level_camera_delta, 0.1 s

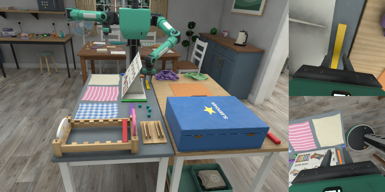R -324 349 1682, -1 100 0, -10 0 100, 37. L 55 653 1508, -6 100 0, 99 6 12, 38. Base. Camera 688, 2 47 88, 100 -4 0

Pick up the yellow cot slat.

R500500500 L499506500500500500500 B500500500
